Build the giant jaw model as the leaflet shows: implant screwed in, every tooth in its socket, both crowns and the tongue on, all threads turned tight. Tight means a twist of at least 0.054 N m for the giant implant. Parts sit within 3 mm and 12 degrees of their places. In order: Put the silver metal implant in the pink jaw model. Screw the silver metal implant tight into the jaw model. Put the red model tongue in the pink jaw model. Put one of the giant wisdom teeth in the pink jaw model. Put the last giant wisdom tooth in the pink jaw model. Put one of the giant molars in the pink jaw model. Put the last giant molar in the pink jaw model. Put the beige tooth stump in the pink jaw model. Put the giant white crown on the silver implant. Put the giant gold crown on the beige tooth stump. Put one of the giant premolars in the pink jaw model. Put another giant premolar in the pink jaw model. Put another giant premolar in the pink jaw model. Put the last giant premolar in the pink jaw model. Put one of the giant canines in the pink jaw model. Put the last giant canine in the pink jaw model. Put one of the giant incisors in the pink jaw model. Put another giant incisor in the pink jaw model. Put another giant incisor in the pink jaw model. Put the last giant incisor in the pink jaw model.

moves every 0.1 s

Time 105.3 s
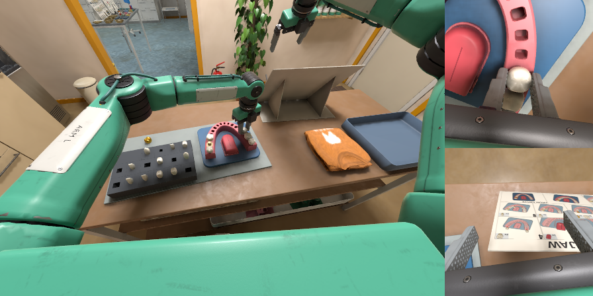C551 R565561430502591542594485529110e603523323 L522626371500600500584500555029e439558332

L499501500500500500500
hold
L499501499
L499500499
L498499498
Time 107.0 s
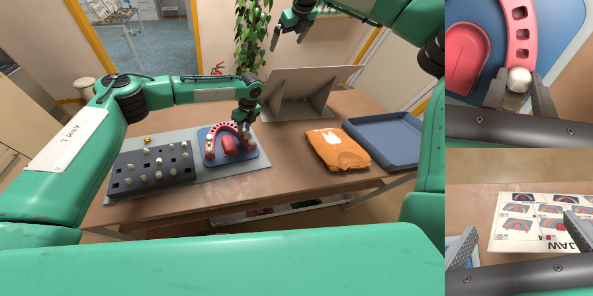C551 R565561430502591542594485529110e603523322 L522626370500600501584499555029e437558332

L499498500
L500499500
L500501500
L499502500
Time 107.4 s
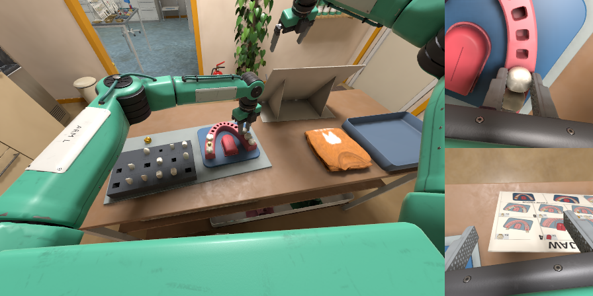C551 R565561430502591542594485529110e603523322 L522626370499600500584500555029e438558332

L499503500
hold
L499502499
L499501499
hold
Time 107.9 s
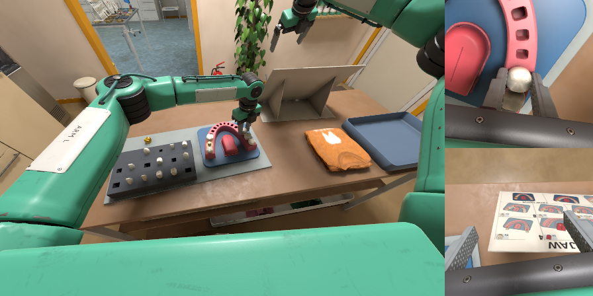C551 R565561430502591542594485529110e603523323 L522626370500600500584500555029e438558332

hold
L498501499
hold
L497501500
hold
L496501501
L495501502
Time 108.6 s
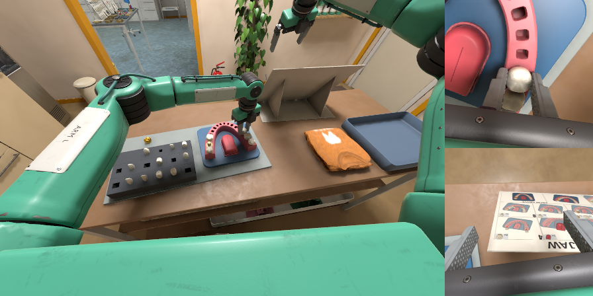C551 R565561430502591542594485529110e603523323 L522626370500600500584500554029e437558332

L495501503
hold
L496500503
L497499502
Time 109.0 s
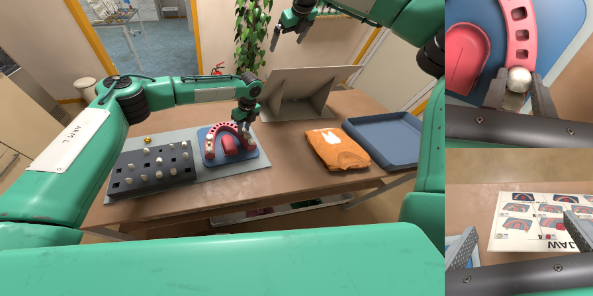C551 R565561430502591542594485529110e603523323 L521626371500600500584500554029e437559332

L498498501
L499499499
L499500499
L499501499
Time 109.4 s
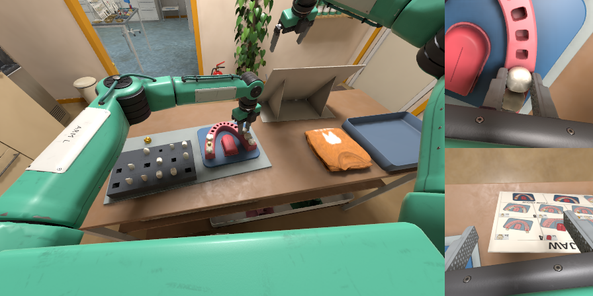C551 R565561430502591542594485529110e603523323 L522626370500600500584500555029e438558332

hold
L499502499
hold
L500501499
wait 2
L499501499
L500501500
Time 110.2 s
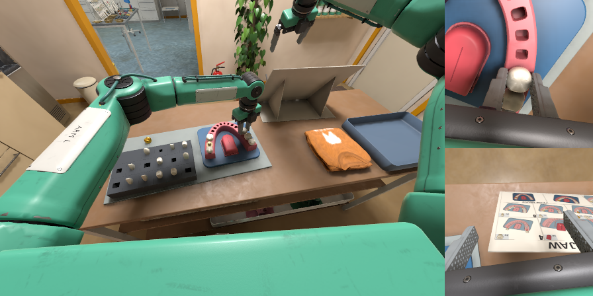C551 R565561430502591542594485529110e603523323 L522626371499600500584500555029e438558332

L500501501
L501501501
L501501502
hold
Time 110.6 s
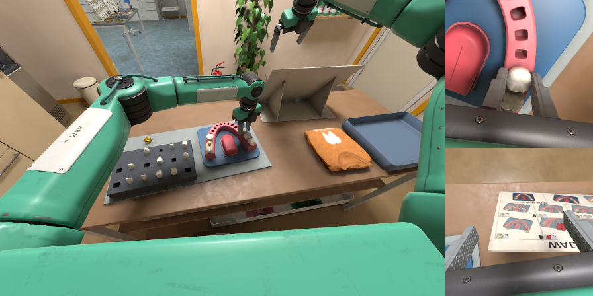C551 R565561430502591542594485529110e603523323 L522626371499600500584501555029e439559332

hold
L500500501
L499498500
L498498499
L498499498
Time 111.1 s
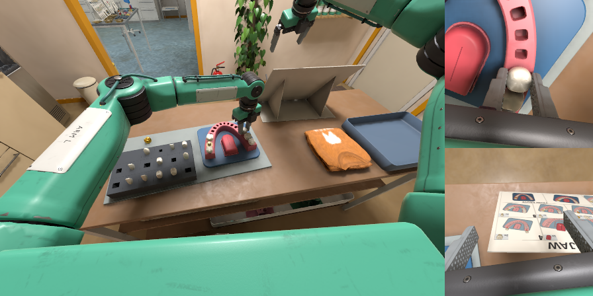C551 R565561430502591542594485529110e603523323 L522626371499600500584501555029e438559332

L498500498
hold
L499501498
hold
L499502499
hold
L499501499
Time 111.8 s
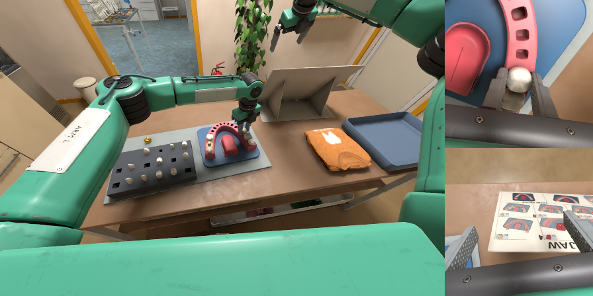C551 R565561430502591542594485529110e603523323 L522626370500600501584500555029e438559332

hold
L500501499
hold
L501501499
L502501499
L502501498
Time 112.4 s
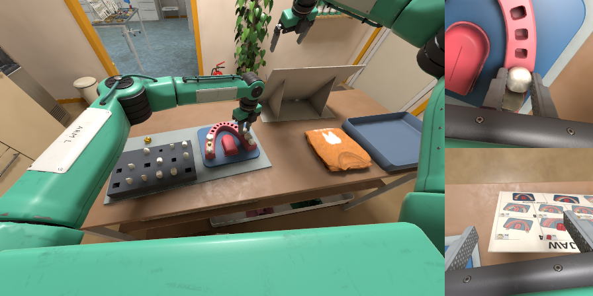C551 R565561430502591542594485529110e603523323 L522626371499600500584500555029e439559332

L502501497
hold
L503501496
L503501495
L504501494
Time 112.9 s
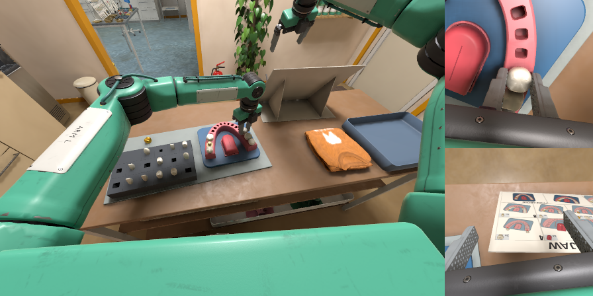C551 R565561430502591542594485529110e603523322 L523626370499600501584500555029e439558332

L503501494
L502500496
L500498498
L499497499
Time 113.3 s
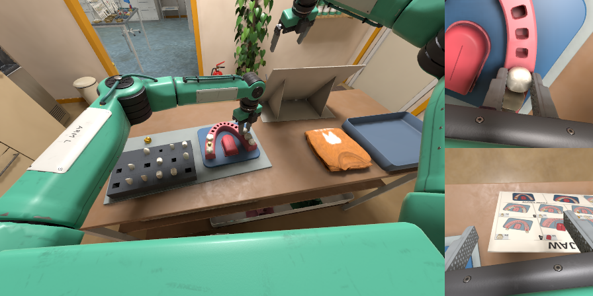C551 R565561430502591542594485529110e603523322 L522626370499600500584501555029e439559332

L498498499
L498500499
L499502500
L499502500
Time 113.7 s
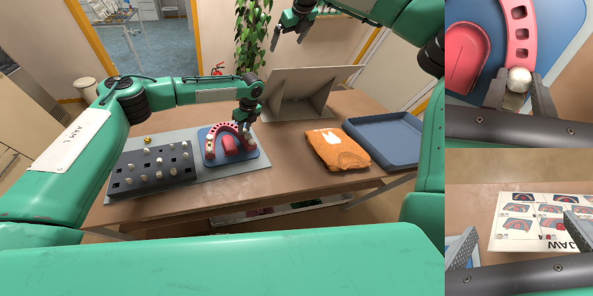C551 R565561430502591542594485529110e603523323 L522626370500600500584500555029e438559332

L499502499
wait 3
L499501499
hold
L498501498
L498501497
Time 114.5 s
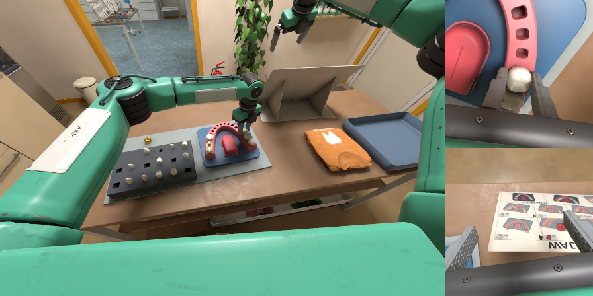C551 R565561430502591542594485529110e603523323 L522626370500600500584500555029e438559332

hold
L499501497
L498501496
L497501495
hold
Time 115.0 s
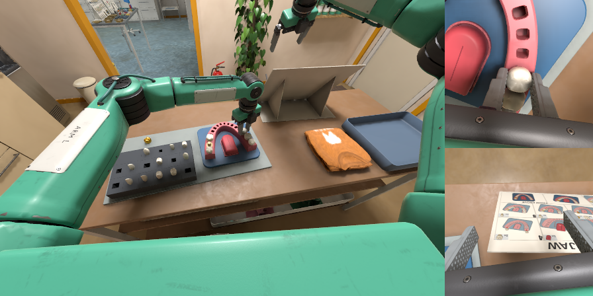C551 R565561430502591542594485529110e603523322 L522626369500600501584499555029e437559332

L497501494
hold
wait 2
L499499499500500500500
hold
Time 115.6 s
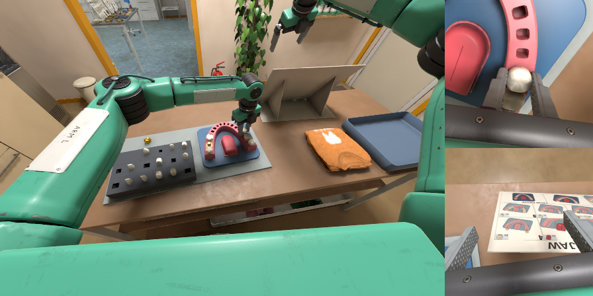C551 R565561430502591542594485529110e603523322 L522626369500600501584499555029e437559332

hold
hold
L499499499
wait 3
L499499499500500500522
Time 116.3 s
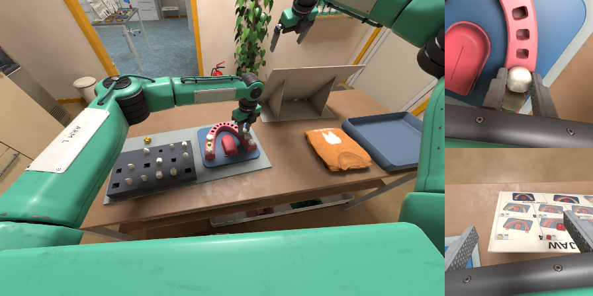C551 R565561430502591542594485529110e603523322 L522626369500600501584499555030e437559332

hold
hold
hold
hold
L497490498499500500500
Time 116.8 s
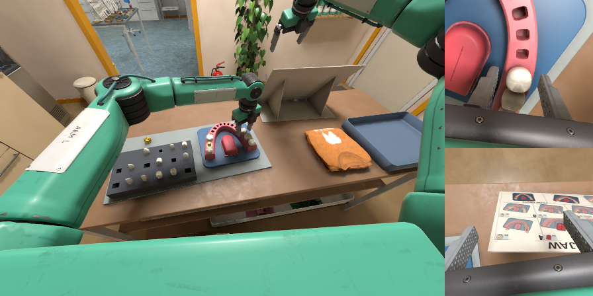C551 R565561430502591542594485529110e603523322 L522626369500600501584500555051e437559332

L492477496
L478475496499499501500
L460484497500497501500
L447495499500496500500e454495496
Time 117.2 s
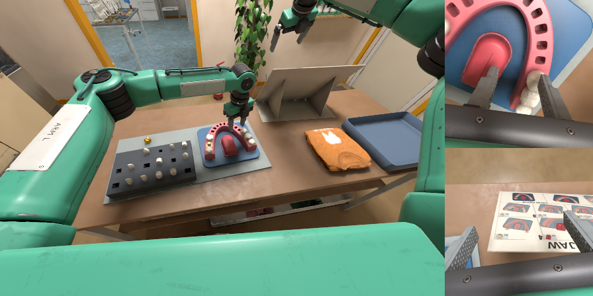C551 R565561430502591542594485529110e603523322 L510618368499600500582500557051e428555332

L443500499500496500500
L444503498499496500500
L445504498499495500500
L444504499499495500500e454503486
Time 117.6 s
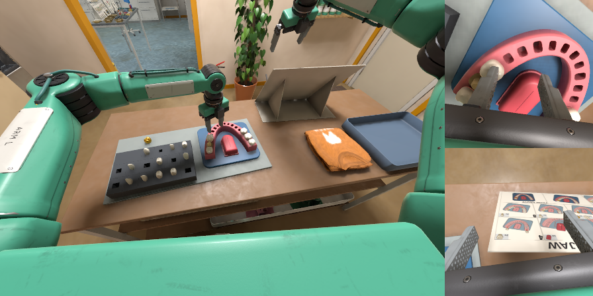C551 R565561430502591542594485529110e603523322 L487619368500600500578501562051e407555327

L444504499500496500500e456500484
L444503499500496500500e458500482
L444504498500496501500e459503480
L444506498499495501500e461506479
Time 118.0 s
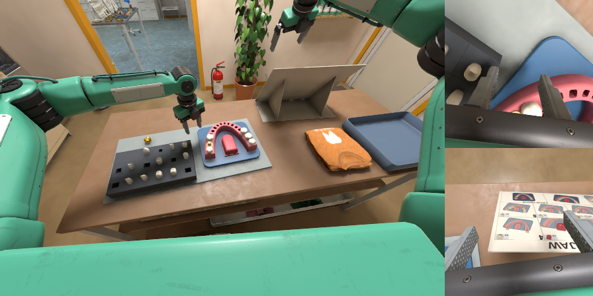C551 R565561430502591542594485529110e603523322 L464621368499600500574501567051e388555319

L445507499499495500500e464503478
L445508499500496500500
L446508499500496500500
L446509498500496500500
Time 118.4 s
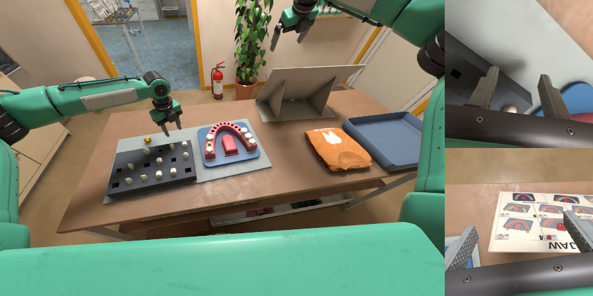C551 R565561430502591542594485529110e603523322 L441625368500600499570501571051e373556309

L445510498500495501500
L445509499500495501500e475504476
L446509499500496500500e479502478
L452509499500497500500
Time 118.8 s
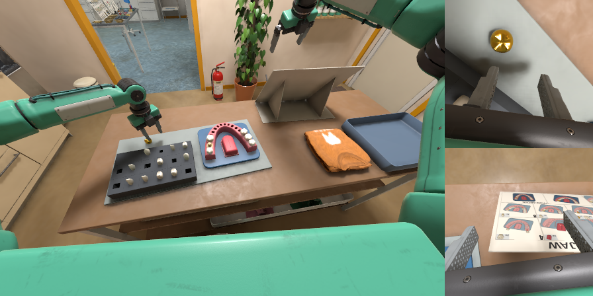C551 R565562430502591542594485529110e604523323 L418630367500600499565501576051e361559298

L460508498500497500500
L475503499
L489500499
L499499499500500501500
